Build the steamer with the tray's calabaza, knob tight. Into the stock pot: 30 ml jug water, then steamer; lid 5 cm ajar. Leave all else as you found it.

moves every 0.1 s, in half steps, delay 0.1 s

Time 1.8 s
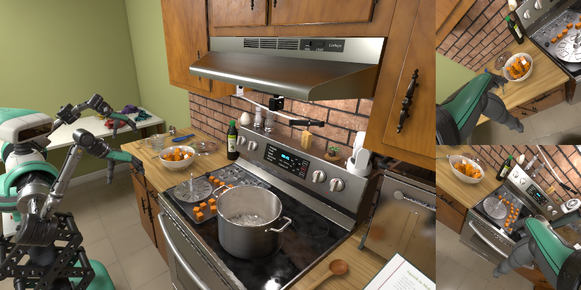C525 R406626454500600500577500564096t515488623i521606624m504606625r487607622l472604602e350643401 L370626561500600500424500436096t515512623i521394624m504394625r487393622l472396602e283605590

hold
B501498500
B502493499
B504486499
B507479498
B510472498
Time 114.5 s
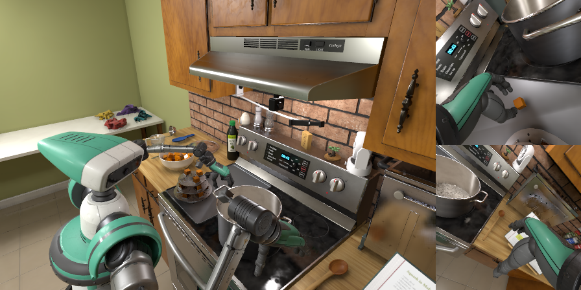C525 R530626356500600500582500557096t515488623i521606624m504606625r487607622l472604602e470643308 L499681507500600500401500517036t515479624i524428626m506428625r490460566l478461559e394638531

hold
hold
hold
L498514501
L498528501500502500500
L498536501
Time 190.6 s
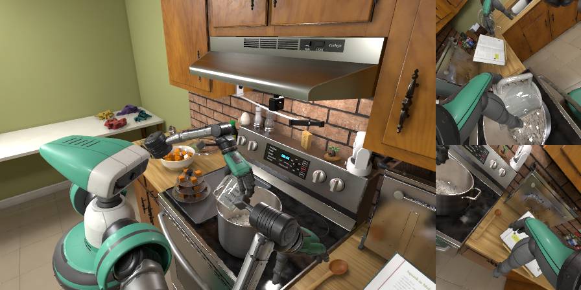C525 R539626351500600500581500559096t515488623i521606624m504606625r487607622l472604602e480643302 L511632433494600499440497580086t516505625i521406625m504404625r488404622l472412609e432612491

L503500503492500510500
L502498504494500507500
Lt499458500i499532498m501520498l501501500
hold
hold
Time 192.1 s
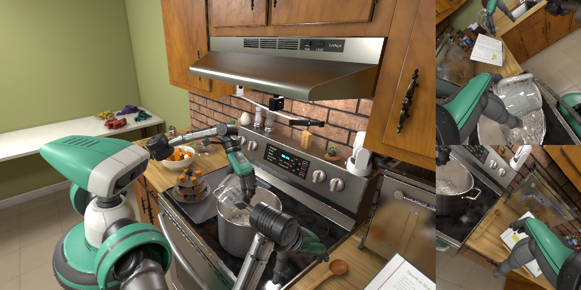C525 R539626351500600500581500559096t515488623i521606624m504606625r487607622l472604602e480643302 L511633434488599495441497580086t516505625i521406625m505404625r488404622l472413609e434614489

hold
hold
hold
hold
hold
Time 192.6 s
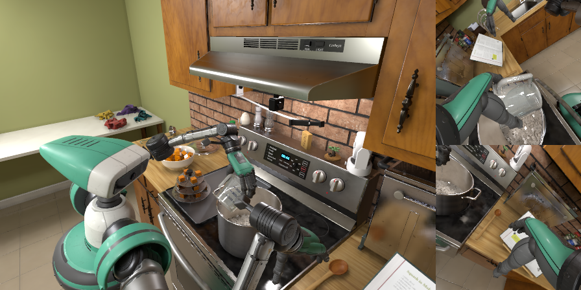C525 R539626351500600500581500559096t515488623i521606624m504606625r487607622l472604602e480643302 L511633434488599495441497580086t516505625i521406625m505404625r488404622l472413609e434614489

hold
Lt498458500r501506500
hold
hold
hold
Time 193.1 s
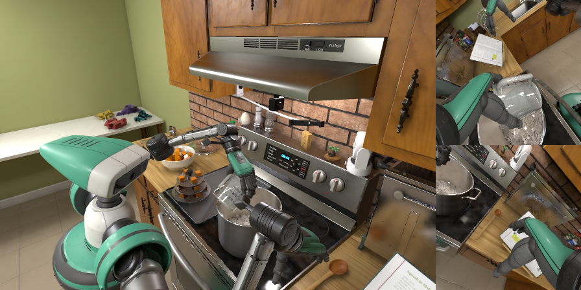C525 R539626351500600500581500559096t515488623i521606624m504606625r487607622l472604602e480643302 L511633434488599495441497580086t515505624i521406625m505404625r488403622l472413609e434614489

Lr501508501
hold
hold
hold
hold
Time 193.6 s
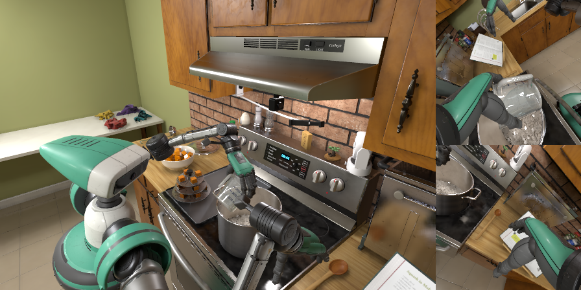C525 R539626351500600500581500559096t515488623i521606624m504606625r487607622l472604602e480643302 L511633434488599495441497580086t515506624i521406625m505404625r488403622l472413609e434614489

hold
Lt501458500r501507500
hold
L497496499503500497500
L497494497506500493500
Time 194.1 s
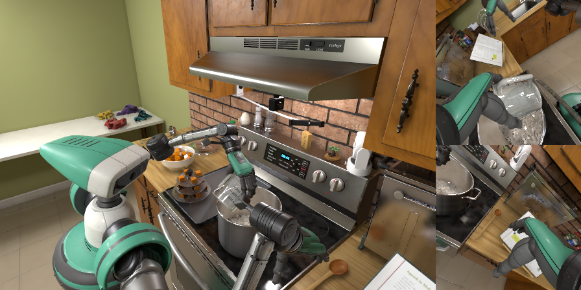C525 R539626351500600500581500559096t515488623i521606624m504606625r487607622l472604602e480643302 L511633434488599495441497580086t515506624i521406625m505404625r488404622l472413609e434614490

L494492496509500487500
L493492494510500484500
L492492497511500486500
L494494496508500490500
hold
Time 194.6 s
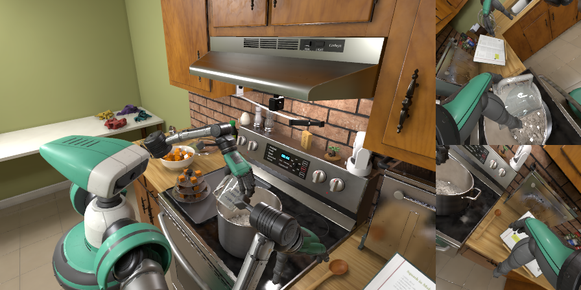C525 R539626351500600500581500559096t515488623i521606624m504606625r487607622l472604602e480643302 L511632433499600504440496580086t515506624i521406625m505404625r488404621l472413609e431611492

L500496500
Lt502458501r501508501l499500501
hold
L497496499l500502501
hold
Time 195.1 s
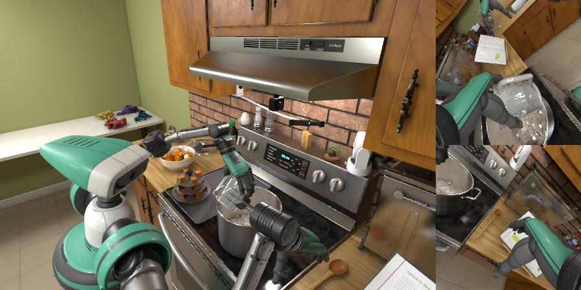C525 R539626351500600500581500559096t515488623i521606624m504606625r487607622l472604602e480643302 L511632433501600505440497580086t516506624i521406625m505404625r488404622l471413610e431611492

hold
hold
hold
hold
hold
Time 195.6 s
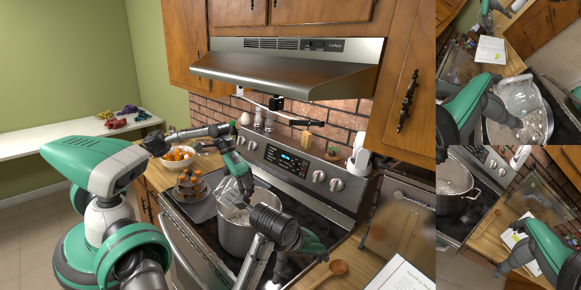C525 R539626351500600500581500559096t515488623i521606624m504606625r487607622l472604602e480643302 L511632433501600505440497580086t516506624i521406625m505404625r488404622l472414610e431611492

hold
Lt499457501m500519499r501507500l501500500
hold
hold
hold
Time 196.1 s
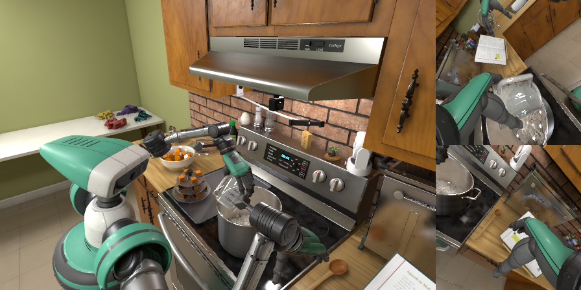C525 R539626351500600500581500559096t515488623i521606624m504606625r487607622l472604602e480643302 L511632433501600505440497580086t515506624i521406625m504404625r488404622l472414610e431611492

hold
hold
hold
hold
hold
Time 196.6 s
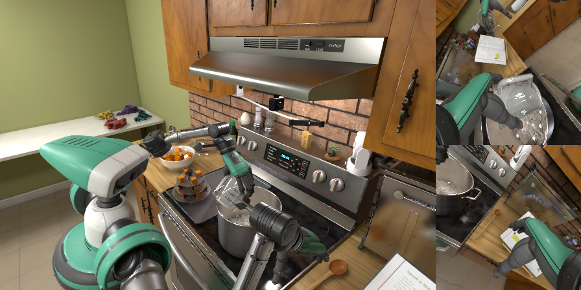C525 R539626351500600500581500559096t515488623i521606624m504606625r487607622l472604602e480643302 L511632433501600505440497580086t515506624i521406625m504404625r488404622l472414610e431611492

hold
hold
hold
hold
hold
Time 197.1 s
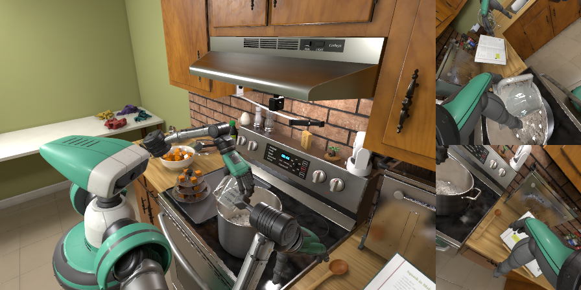C525 R539626351500600500581500559096t515488623i521606624m504606625r487607622l472604602e480643302 L511632433501600505440497580086t515506624i521406625m504404625r488404622l472414610e431611492

hold
hold
hold
hold
hold
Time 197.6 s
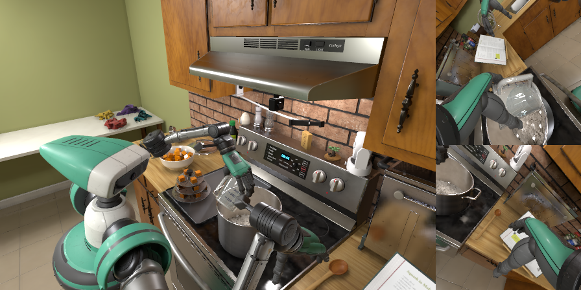C525 R539626351500600500581500559096t515488623i521606624m504606625r487607622l472604602e480643302 L511632433501600505440497580086t515506624i521406625m504404625r488404622l472414610e431611492

hold
hold
hold
hold
hold
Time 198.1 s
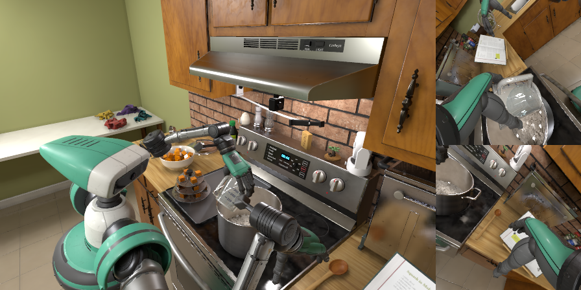C525 R539626351500600500581500559096t515488623i521606624m504606625r487607622l472604602e480643302 L511632433501600505440497580086t515506624i521406625m504404625r488404622l472414610e431611492

hold
hold
hold
hold
hold
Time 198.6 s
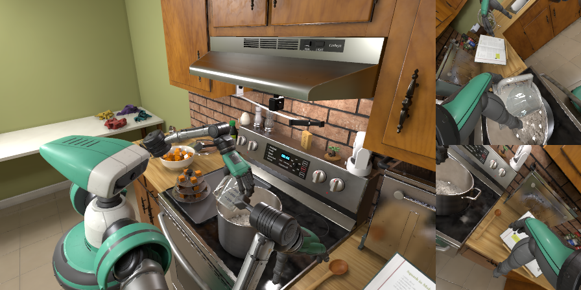C525 R539626351500600500581500559096t515488623i521606624m504606625r487607622l472604602e480643302 L511632433501600505440497580086t515506624i521406625m504404625r488404622l472414610e431611492

hold
hold
hold
hold
Li499531498r500508501l501499500
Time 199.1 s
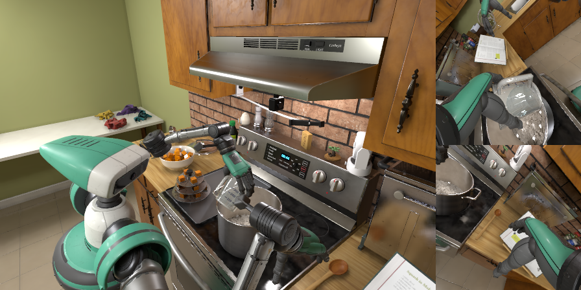C525 R539626351500600500581500559096t515488623i521606624m504606625r487607622l472604602e480643302 L511632433501600505440497580086t515506624i521406625m504404625r488404622l472414610e431611492

hold
hold
hold
Lr501507501l501498499
hold
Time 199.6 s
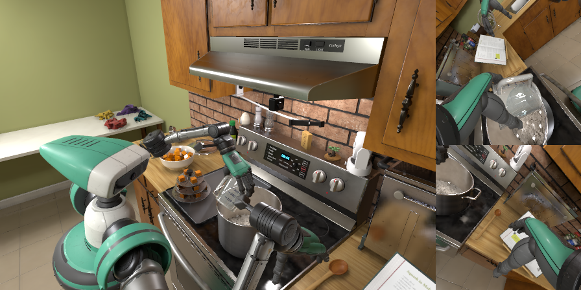C525 R539626351500600500581500559096t515488623i521606624m504606625r487607622l472604602e480643302 L511632433501600505440497580086t515506624i521406625m504404625r487404622l472413610e431611492

hold
Ll501501500
hold
hold
hold
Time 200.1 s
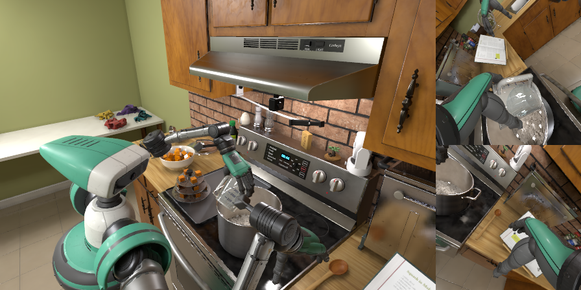C525 R539626351500600500581500559096t515488623i521606624m504606625r487607622l472604602e480643302 L511632433501600505440497580086t515506624i521406625m504404625r488404622l472413609e431611492

hold
hold
hold
hold
L497496499503500497500
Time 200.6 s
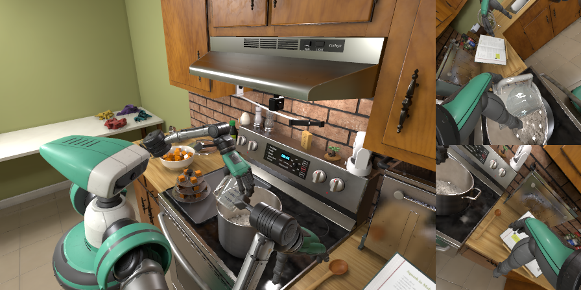C525 R539626351500600500581500559096t515488623i521606624m504606625r487607622l472604602e480643302 L511632433501600505440497580086t515506624i521406625m504404625r488404622l472413609e431611492

L497496497507500490500
L494494496512500483500e480480509
L491492495516500477500
L491494495518500472500
L492496497522500470500
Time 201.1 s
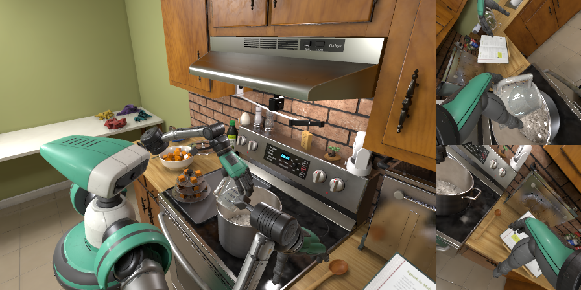C525 R539626351500600500581500559096t515488623i521606624m504606625r487607622l472604602e480643302 L510631433514598514440497580086t515506624i521406625m504404625r488404622l472413609e426607495

L495498498522500470500
L495498498522500470500
L491490509521502469500e466474513
L482482523521506469500e455476522
L466486555521508469500e434492549
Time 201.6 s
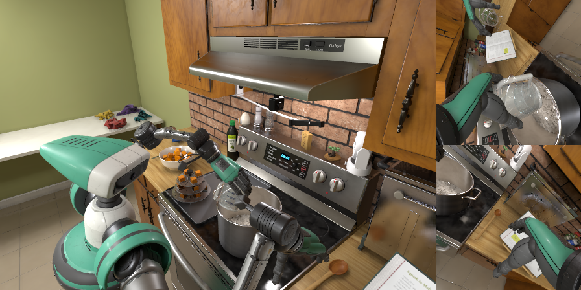C525 R540626351500600500581500559096t515488623i521606624m504606625r487607622l472604602e480643302 L510630434540586532440498580086t515506624i521406625m504404625r488404622l472413609e418601498

L450500584522510470500e418516572
L444508604520512471500e399532583
L443510607517514475500t500458501l499500500e392542577
L442508605513514481500e390552567
L441504603508512488500e392558553
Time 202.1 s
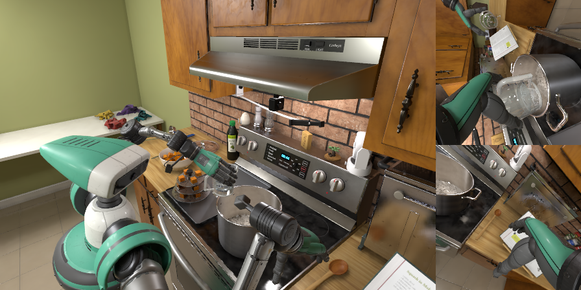C525 R539626351500600500581500559096t515488623i521606624m504606625r487607622l472604602e480643302 L498630458564566540448499585086t516506624i521406625m504404625r488404622l472414609e392609517

L440502601504512494500r501506500l501502500e395562541
L441498603502512499500e402558527
L441496603501512502500e406554516
L440496601499512503500r501507501l500499500e413550506
L440496601499512503500
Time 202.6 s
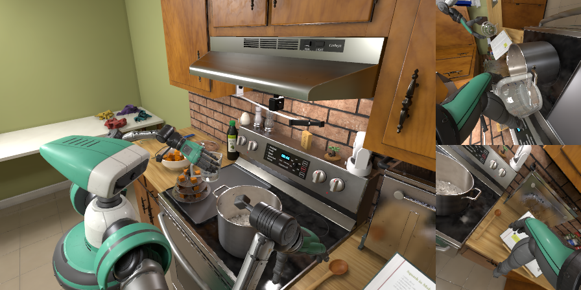C525 R539626351500600500581500559096t515488623i521606624m504606625r487607622l472604602e480643302 L483630484571561534458498591086t516506624i521406625m504404625r488404622l472415609e366625524

L441496603499512503500
L441498603499514503500
L441496603499514503500
L441496603501514502500
L440494601501512502500t498457500r501506500l501501500
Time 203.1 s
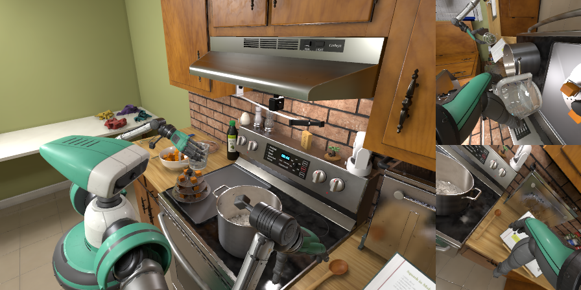C525 R539626351500600500581500559096t515488623i521606624m504606625r487607622l472604602e480643302 L468631510574562526468498595086t516506624i521406625m504404626r488404622l472414609e351634522

L440496601498512501500
L441496603498512501500
L441498603500514500500
L443502602501514502500
L444512600499514503500e511496504
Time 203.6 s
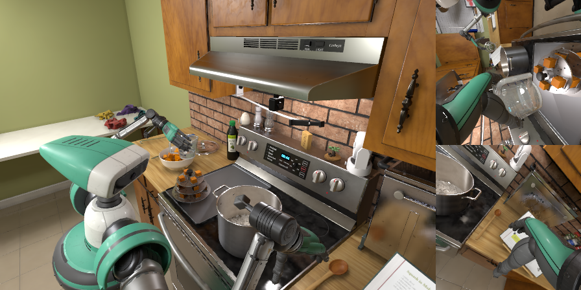C525 R539626351500600500581500559096t515488623i521606624m504606625r487607622l472604602e480643302 L452631536577562518479498598086t516506624i521406625m505404625r488404622l472415609e347636521

L446526595498514501500e514496507
L453550580500512500500e510502507
L463572565501512502500e510510507
L479566540501510502500t497458500l501500500e506508504
L492548517500508500500
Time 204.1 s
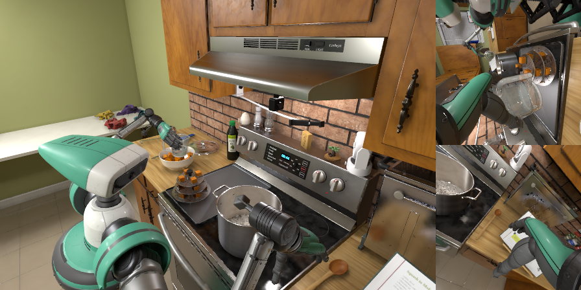C525 R539626351500600500581500559096t515488623i521606624m504606625r487607622l472604602e480643302 L440643557578562509490498599086t516506624i521406625m505404625r488404622l472415609e349637521

L499524503
hold
hold
L499496498
hold
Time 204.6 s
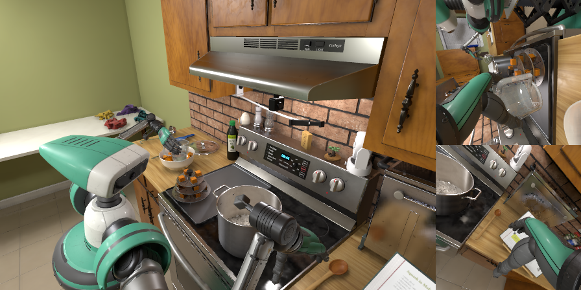C525 R539626351500600500581500559096t515488623i521606624m504606625r487607622l472604602e480643302 L440648558578562507493498600086t516506624i521406625m505404625r488404622l472414609e349638522

hold
L499496498
hold
hold
L499496498
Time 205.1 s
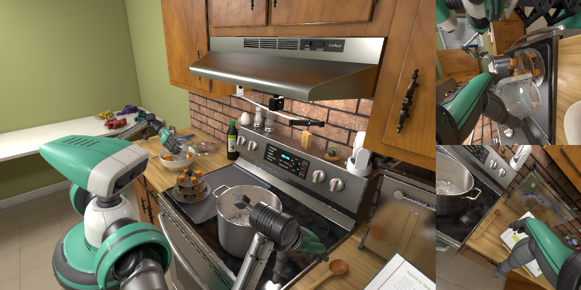C525 R539626351500600500581500559096t515488623i521606624m504606625r487607622l472604602e480643302 L440648558578562507493498600086t516506624i521406625m505404625r488404622l472414609e349638521

hold
hold
hold
hold
hold
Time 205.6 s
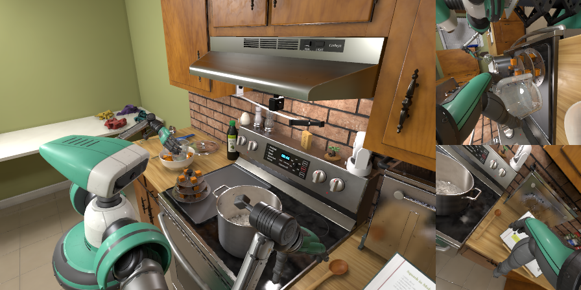C525 R539626351500600500581500559096t515488623i521606624m504606625r487607622l472604602e480643302 L440648558578562507493498600086t516506624i521406625m505404625r488404622l472414609e349638521

hold
hold
hold
hold
hold
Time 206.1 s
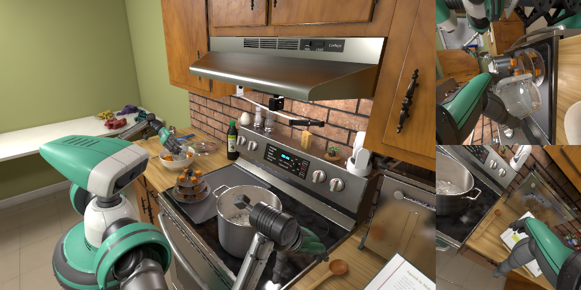C525 R539626351500600500581500559096t515488623i521606624m504606625r487607622l472604602e480643302 L440648558578562507493498600086t516506624i521406625m505404625r488404622l472414609e349638521

hold
hold
hold
Lt496458500l501501500
hold
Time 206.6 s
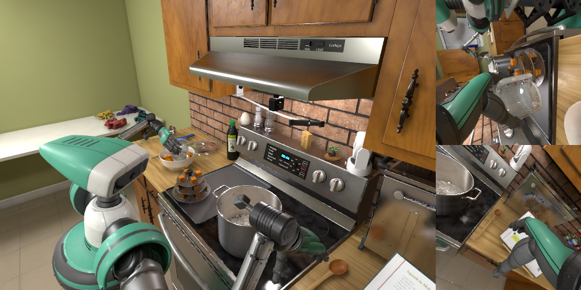C525 R539626351500600500581500559096t515488623i521606624m504606625r487607622l472604602e480643302 L440648558578562507493498600086t516506624i521406625m505404625r488404622l472414609e349638521

hold
hold
hold
hold
hold
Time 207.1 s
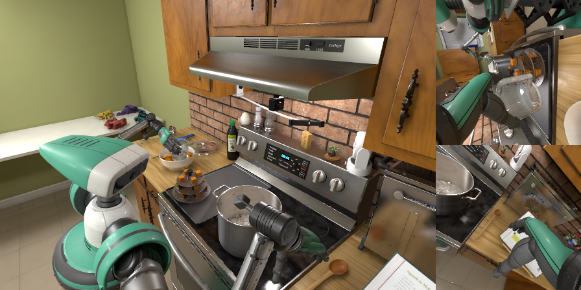C525 R539626351500600500581500559096t515488623i521606624m504606625r487607622l472604602e480643302 L440648558578562507493498600086t515506624i521406625m505404626r488404622l472414609e349638521

hold
Lt498458500m500519498l501500500
B500501500
B500503500
B500505500
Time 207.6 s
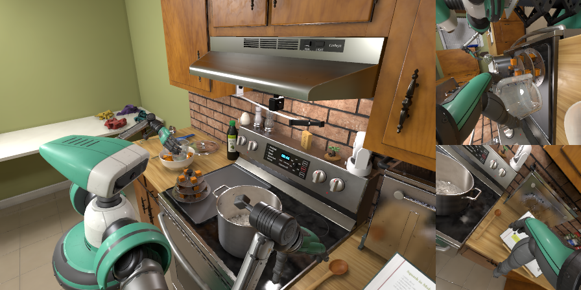C525 R539626351500600500581500559096t515488623i521606624m504606625r487607622l472604602e480643302 L440648558578562507493498600086t515506624i521406625m505404625r488404622l472414609e349638522

B501507500
B501509500
Lt499458500l501501500 B501510500
B501510500
B501510499
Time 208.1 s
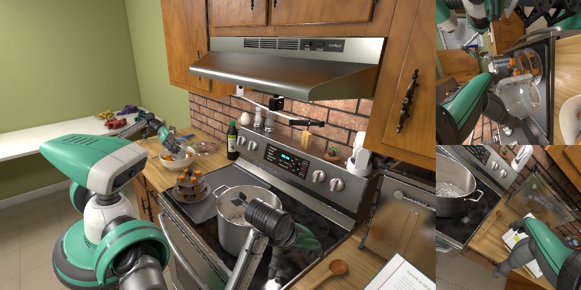C525 R537626355500600500581500559096t515488623i521606624m504606625r487607622l472604602e477643306 L437648561578562507493498600086t515506624i521406625m505404625r488404622l472414609e347638526

B501510500
B501510500
B501508501
B502507501
hold
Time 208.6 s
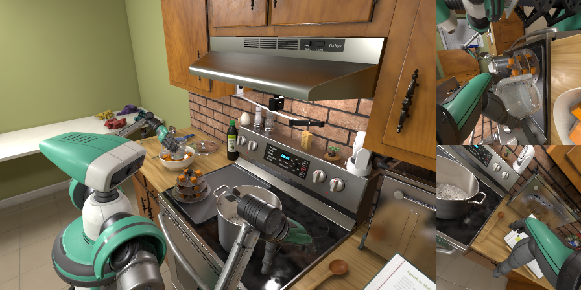C525 R534626358500600500581500559096t515488623i521606624m504606625r487607622l472604602e475643309 L435648565578562507493498600086t515506624i521406625m505404625r488404622l472414609e345638529

B500498500
Lt500458501 B500491501
B500487500
hold
hold
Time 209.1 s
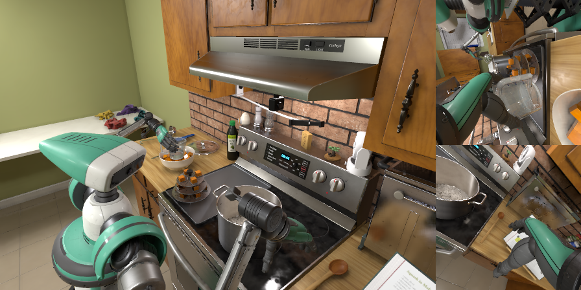C525 R535626358500600500580500559096t515488623i521606624m504606625r487607622l472604602e477643308 L435648564578562507492498600086t516506624i521406625m505404625r488404622l472415609e345638527

hold
hold
hold
hold
hold
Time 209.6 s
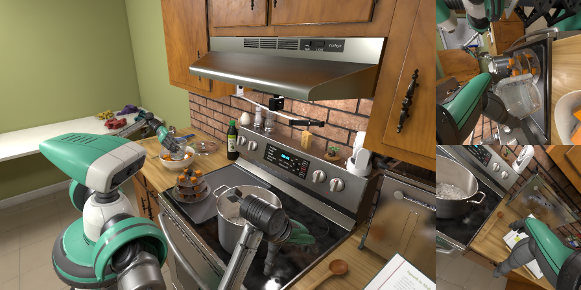C525 R536626356500600500581500559096t515488623i521606624m504606625r487607622l472604602e477643307 L436648563578562507493498600086t516506624i521406625m505404625r488404622l472415609e346638526

hold
hold
hold
hold
hold
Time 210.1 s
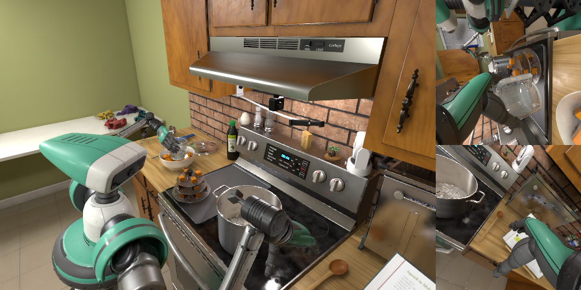C525 R536626356500600500581500559096t515488623i521606624m504606625r487607622l472604602e477643306 L437648562578562507493498600086t516506624i521406625m505404625r488404622l472415609e346638526

hold
hold
hold
hold
hold
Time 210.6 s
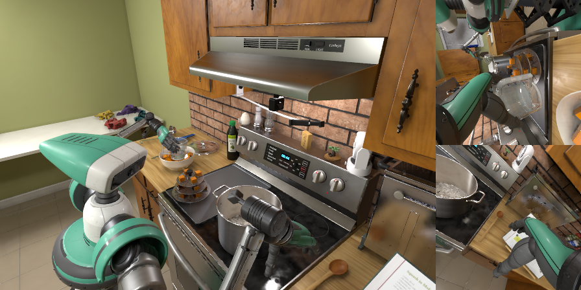C525 R536626356500600500581500559096t515488623i521606624m504606625r487607622l472604602e477643306 L437648562578562507493498600086t516506624i521406625m505404625r488404622l472415609e346638526

hold
hold
hold
hold
hold
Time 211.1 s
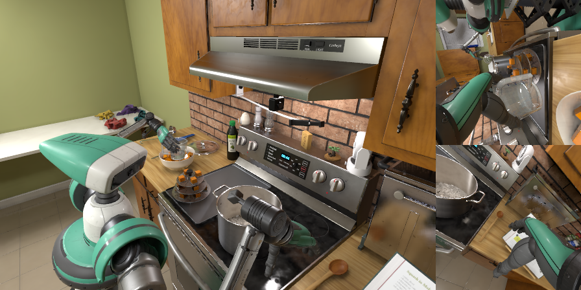C525 R536626356500600500581500559096t515488623i521606624m504606625r487607622l472604602e477643306 L437648562578562507493498600086t516506624i521406625m505404625r488404622l472415609e346638526

hold
hold
hold
hold
hold
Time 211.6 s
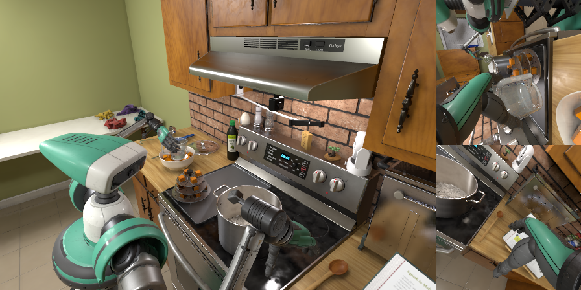C525 R536626356500600500581500559096t515488623i521606624m504606625r487607622l472604602e477643306 L437648562578562507493498600086t516506624i521406625m505404625r488404622l472415609e346638526

hold
hold
hold
hold
hold
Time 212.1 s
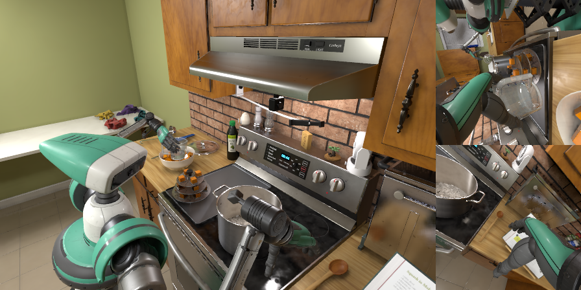C525 R536626356500600500581500559096t515488623i521606624m504606625r487607622l472604602e477643306 L437648562578562507493498600086t516506624i521406625m505404625r488404622l472415609e346638526

hold
hold
hold
hold
hold
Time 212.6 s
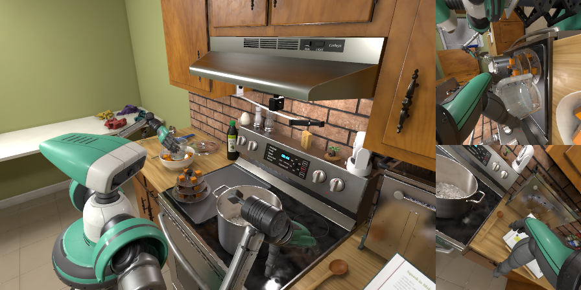C525 R536626356500600500581500559096t515488623i521606624m504606625r487607622l472604602e477643306 L437648562578562507493498600086t516506624i521406625m505404625r488404622l472415609e346638526

hold
hold
hold
hold
hold
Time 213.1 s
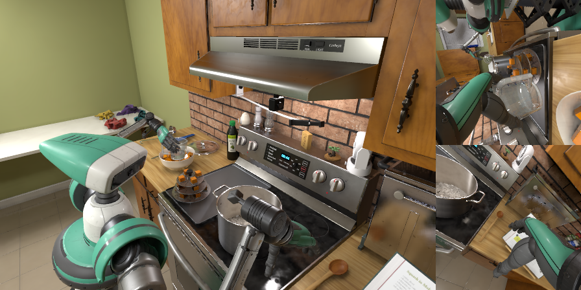C525 R536626356500600500581500559096t515488623i521606624m504606625r487607622l472604602e477643306 L437648562578562507493498600086t516506624i521406625m505404625r488404622l472415609e346638526

B495500500
B487500500
B483500500
B488500500
B495503500
